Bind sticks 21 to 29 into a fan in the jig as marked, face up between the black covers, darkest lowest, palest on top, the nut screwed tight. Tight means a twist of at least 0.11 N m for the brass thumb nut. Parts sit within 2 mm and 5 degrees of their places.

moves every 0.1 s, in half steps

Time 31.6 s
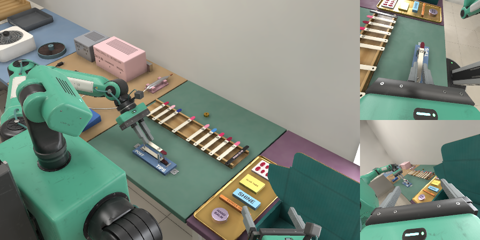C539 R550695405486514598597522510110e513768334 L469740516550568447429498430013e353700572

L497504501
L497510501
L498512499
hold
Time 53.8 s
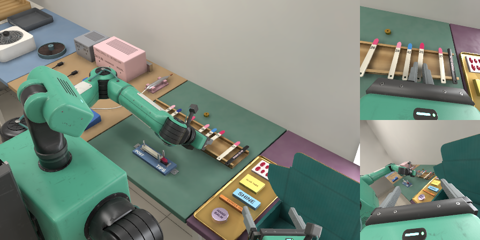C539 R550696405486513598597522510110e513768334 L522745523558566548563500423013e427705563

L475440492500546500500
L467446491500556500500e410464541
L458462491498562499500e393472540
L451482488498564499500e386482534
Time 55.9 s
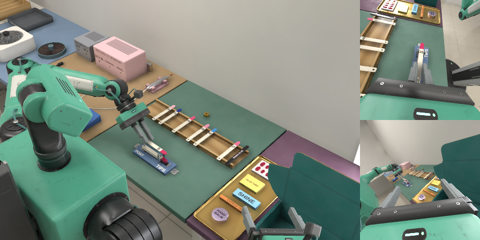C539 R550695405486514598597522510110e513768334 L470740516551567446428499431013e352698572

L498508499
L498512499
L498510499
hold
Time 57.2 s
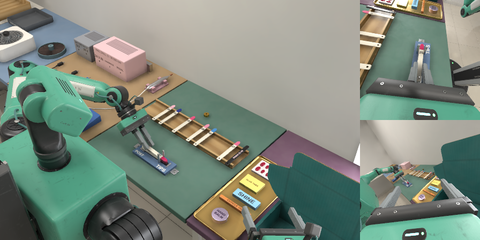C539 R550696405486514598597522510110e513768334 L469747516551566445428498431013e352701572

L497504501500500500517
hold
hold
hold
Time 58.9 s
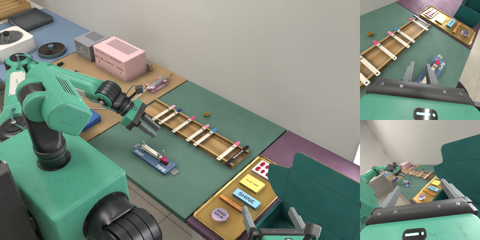C539 R550695405486514598597522510110e513767334 L477736525572567484479499402030e353693572

L533496542500440500500e558502512
L536496546500440500500
L539498549502440501500
L540504552500440500500
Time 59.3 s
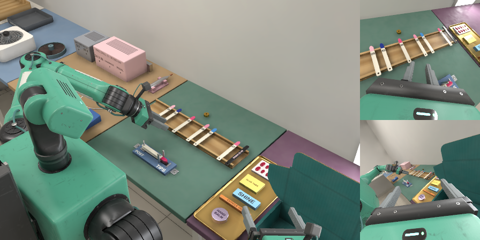C539 R550695405486514598597522510110e514768334 L485736535572568517523500403030e367694575

L540512555500442500500
L540522556500444500500
L540530552500446500500e590514496
L528530540500460500500
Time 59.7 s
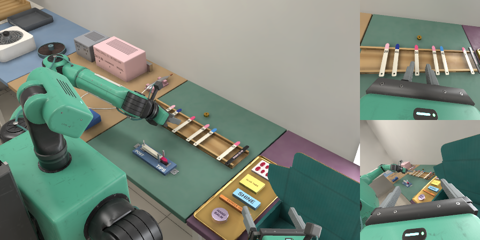C539 R550695405487514598597522510110e513768334 L495740547558568545561499421030e386698576

L517520526500474500500
L505512513
hold
hold
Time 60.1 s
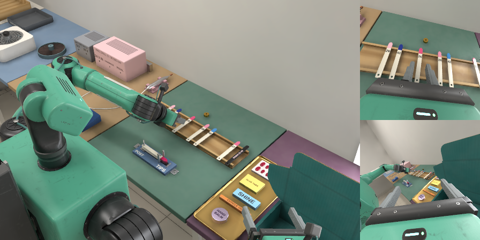C539 R550696405486514598597522510110e512767334 L497743550553568551570500428030e392699575

hold
L498506499
L498512499500498500500
L496524498
L496530498
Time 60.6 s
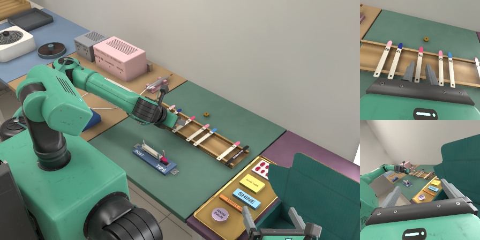C539 R550696405486513598597522510110e513767334 L497746550552568552570500429030e392701575

L496526498
L496516498500500500479
L496510498
hold
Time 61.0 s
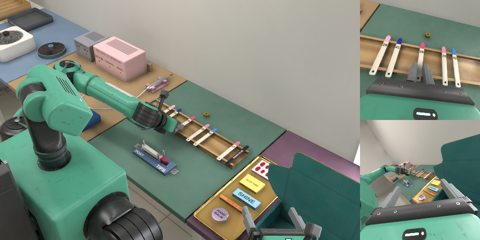C539 R550696405486514598597522510110e513767334 L497751550552568552570500429014e392704575

hold
hold
L498500499500500500496
L498500499500500500504
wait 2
L498492499500502500500
L496482498500506500500
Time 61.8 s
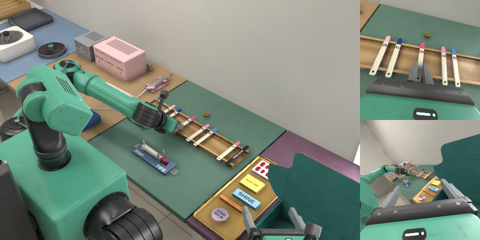C539 R550696405486514598597522510110e513767334 L497750549553568551570500428013e392704575

L494462493500516500500e478470505
L493448488500528500500
L490442480500544500500
L485448475500556500500
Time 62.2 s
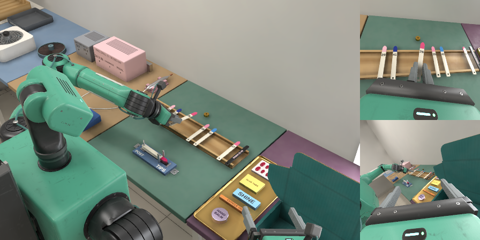C539 R550696405486513598597522510110e513768334 L495740546564568536549500413013e384697576

L479464470498560499500
L477480465498562499500e420482495
Re501500498 L472492460501562498500e430482493
L466496455500562500500
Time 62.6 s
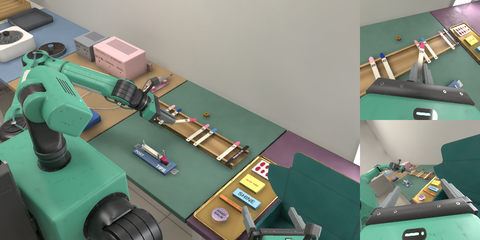C539 R550696405486513598597522510110e513768334 L490736538573568504505500400013e367693575

L461500452500562500500
L455500450498562499500
L451500446498562499500
L448500442499560502500
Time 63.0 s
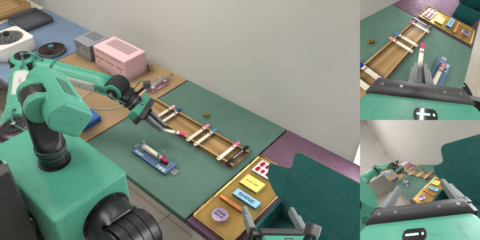C539 R550695405486513598597522510110e513767334 L480736527568567470460499408013e356692573

L444504440499558502500
L444508445499556502500
L456512457500542500500e492514498
L471516473499526502500e498504499
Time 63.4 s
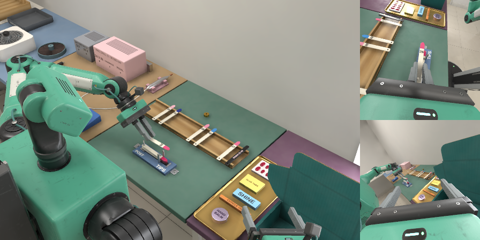C539 R550695405486514598597522510110e513767334 L471738517553567449432499427013e352695572

L485514486499512502500e502504501
L494510495
hold
hold
hold
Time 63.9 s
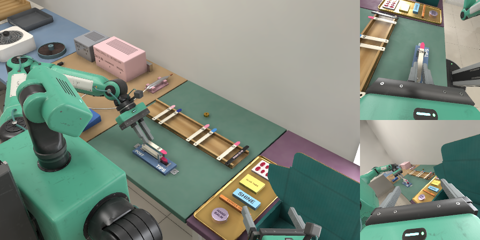C539 R550695405486514598597522510110e513768334 L469739516551568447429498429013e352696572

L498502499
L498504499
L498510499
L498512499
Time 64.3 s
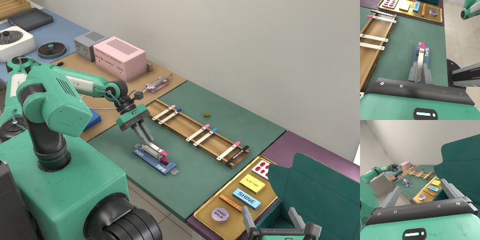C539 R550695405486514598597522510110e513768334 L469741516551568447429498429013e352696572

L498508499
hold
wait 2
L500506500
L500514500
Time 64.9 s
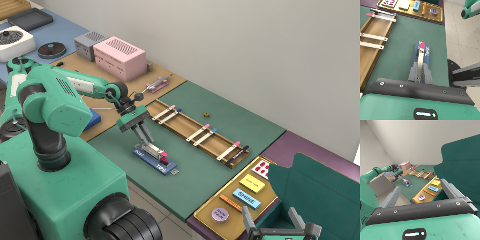C539 R550695405486514598597522510110e513768334 L469743516551568447429498429013e352697572

L498520499
L498522499
L498516499
L498506499500500500517
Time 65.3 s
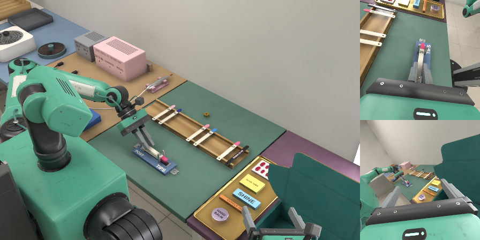C539 R550695405486514598597522510110e513768334 L470747516551567447429498429013e353699572

hold
hold
hold
hold
hold
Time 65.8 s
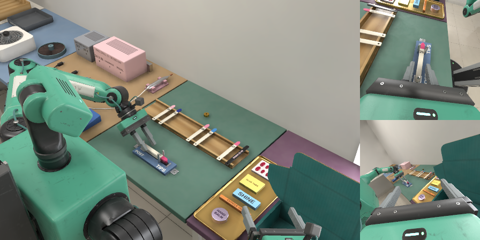C539 R550695405486514598597522510110e513768334 L470747516551567447429498429030e353699572

L498490499
L498478499
L503464499500494500500
L509456500500486500500
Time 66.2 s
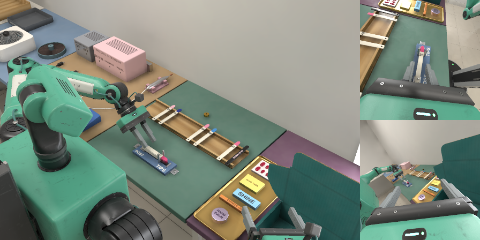C539 R550695405486514598597522510110e513768334 L470742516553568449432498427030e353697572

L522460500501470498500
L536470499501454498500
L546480497501446498500
L552490498499446497500e559496510
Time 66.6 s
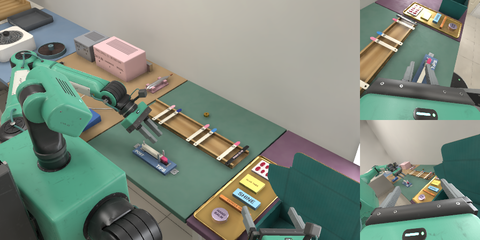C539 R550695405486514598597522510110e513768334 L479736516567568470460499409030e357692573

L559496497499444497500e582522514
L567500499499440497500e609530514
Re500500500 L580496496499438497500e638524508
Re500502500 L589496494499438497500e662522495
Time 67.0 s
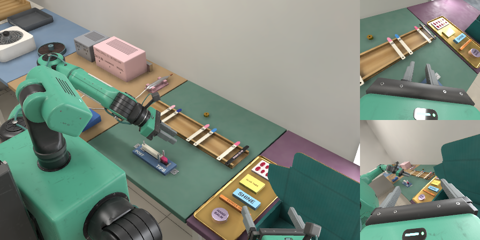C539 R550696405487514598597522510110e513768334 L495736515575567501502499400030e380696576

L595498492501438498500e677520478
Re503500504 L596498488501440498500e677500462
L595506486501444498500e665494450
L595514487501448498500e653506435
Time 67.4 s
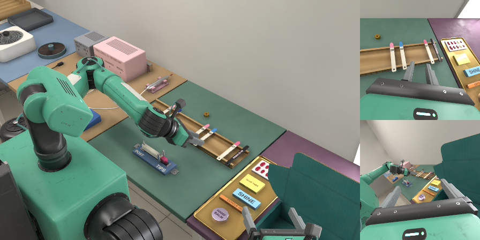C539 R550696405486514598597522510110e513768334 L517737513568565532543499410030e416697569

L590522487501452498500e632518432
L583528488503456499500e617524427
L566528492502466501500e587520437
L545520495500476500500
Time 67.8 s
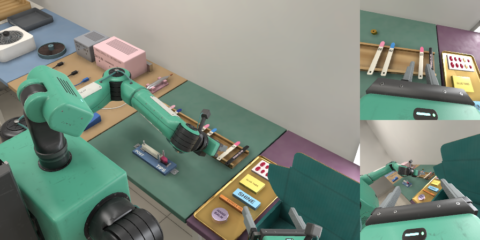C539 R550696405486513598597522510110e513767334 L534742510557564551567500426030e441701554

L521510497500486500500
hold
hold
hold
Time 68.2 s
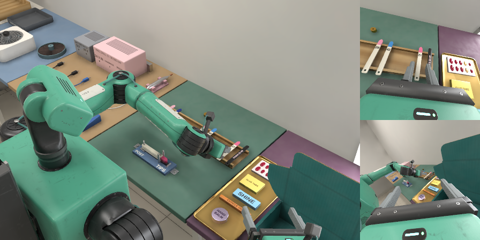C539 R550696405486514598597522510110e513767334 L535743510554564554570500429030e445702551

L499500502
hold
L497506501
L499512502
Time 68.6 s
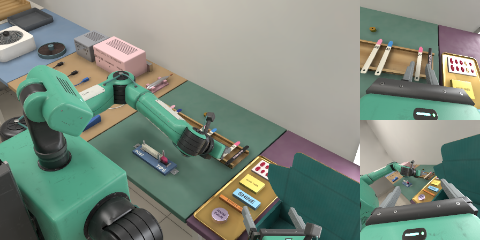C539 R550696405486513598597522510110e513767334 L536745510555564554570500429030e445703551

L500524504
L500530504
L498526504
L499516502500502500479
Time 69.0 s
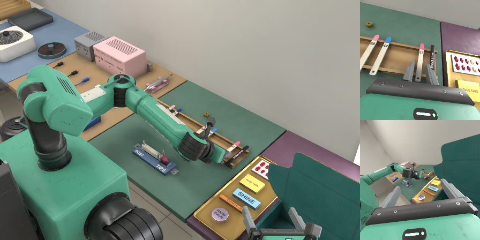C539 R550696405486514598597522510110e513767334 L536750511555564554570500429030e445706551

L500506500
L498502499
hold
hold
L496500500500500500496
L496500500500500500504
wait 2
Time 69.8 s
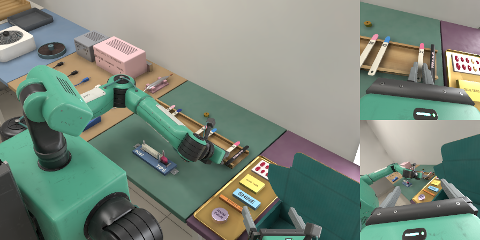C539 R550696405486513598597522510110e513767334 L536751511555564553570500428013e444707551

L498492499
L496482500500504500500
L489462499500514500500
L482448500500528500500
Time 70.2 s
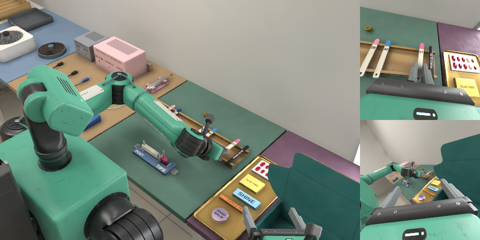C539 R550696405486513598597522510110e513768334 L535746510559564549564500423013e443704553

L471444500500542500500e439462549
Re501500498 L462446500499554497500e417462558
L453460500498558499500e400472561
L445478500500560500500e391484557
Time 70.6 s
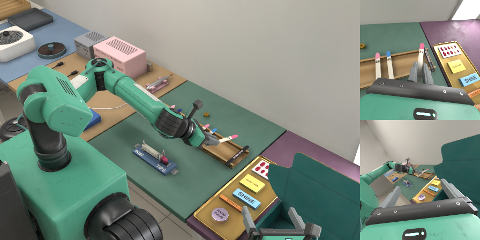C539 R550696405486513598597522510110e513768334 L527736511573565522529500404013e425697565

L435490502500560500500e380492552
Re497498501 L422496505498560499500e371490543
Re501500498 L412502507499560502500e366482534
L406502506499558502500e366472525
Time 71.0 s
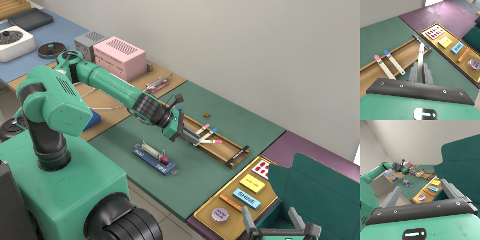C539 R550696405486513598597522510110e513768334 L510736512575565488485500401013e398694574

L404500507500554500500e374468513
L401498508500552500500
L397500511499550502500
L396502513499548502500
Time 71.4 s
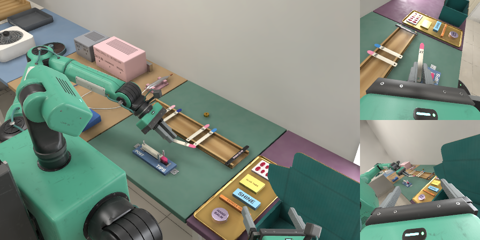C539 R550696405486513598597522510110e513767334 L488736514565565461450499414013e372689575

L401504513497544501500
L406510511497540501500
L429516509500530500500
L456518504500518500500
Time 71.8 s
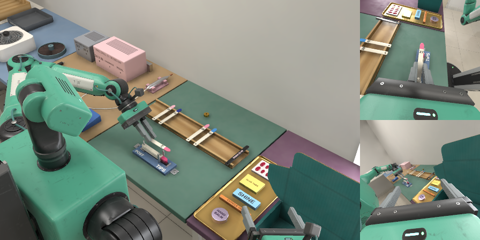C539 R550695405486514598597522510110e513767334 L471738516554564446430499429013e353695572

L479516501499508502500
L493510501
hold
L498502499
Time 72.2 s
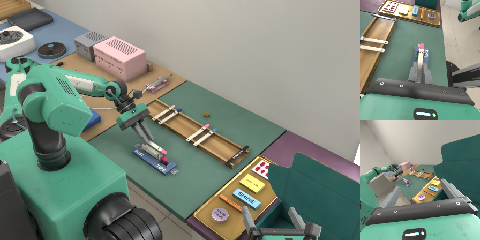C539 R550695405486514598597522510110e513767334 L470740516552564444428498430013e351696572

hold
hold
L498500499
L496504498
L496508498
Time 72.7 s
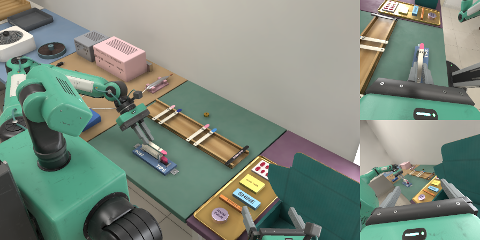C539 R550695405486514598597522510110e513767334 L470741516552564444428498430013e351697572

L498510499
L498508499
hold
hold
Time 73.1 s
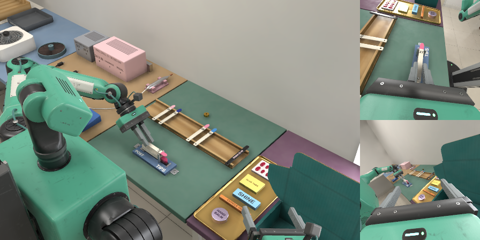C539 R550695405486514598597522510110e513767334 L469742516552564444428498430013e351697572

hold
L500506500
L500512500
L500516500
L498516499
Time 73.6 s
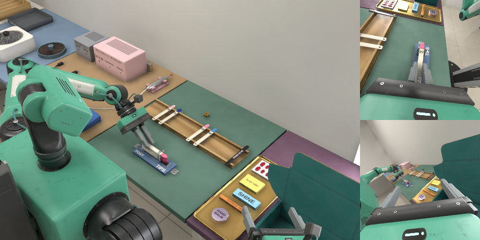C539 R550695405486514598597522510110e513767334 L470745516552564444428498430013e352698572

L498512499
L498506499502500501517
hold
hold
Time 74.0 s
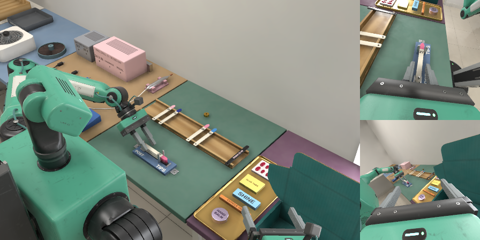C539 R550695405486514598597522510110e513767334 L470747516552565445428498430030e352699572

hold
hold
hold
L498490499
L498480499
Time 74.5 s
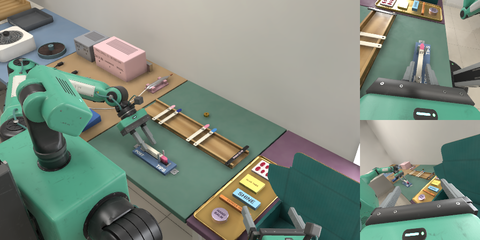C539 R550695405486514598597522510110e513767334 L470745516552565445428498430030e352699572

L500466500500496500500
L504458502500488500500e496478500
L513460506500474500500e496470498
L522468510500460500500
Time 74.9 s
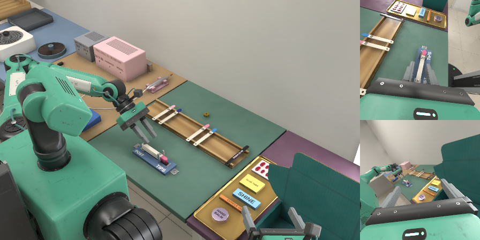C539 R550696405486514598597522510110e513767334 L472738517559565453439498421030e351694572

L528480516500450500500
L531490519500444500500
L535496519500442500500
L541498522500442500500
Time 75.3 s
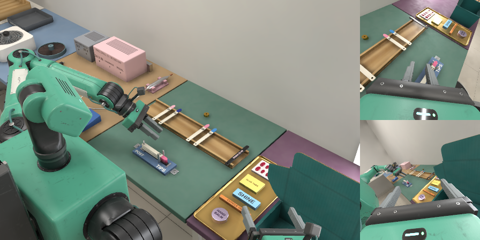C539 R550695405486514598597522510110e513768334 L479736521573566481476499403030e355689573

L545498526500442500500
L548498529500442500500
L552496529500440500500
L554498530500440500500e612508507
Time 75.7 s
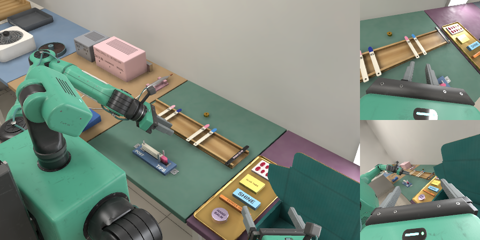C539 R550695405486514598597522510110e513768334 L491736527573567513519499402030e373692576

L559504530500442500500e623504497
L562512532500442500500e627508489
L564524533499444502500
L561530531499448502500
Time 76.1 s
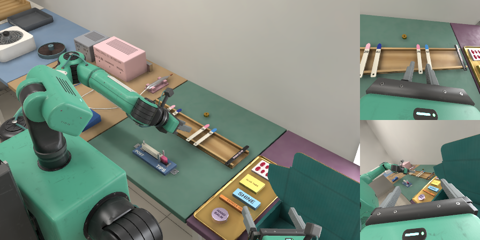C539 R550696405486514598597522510110e513767334 L505740534561567542557499418030e399694574

L544526523502460501500
L526518515502476501500
L510508507500488500500
hold
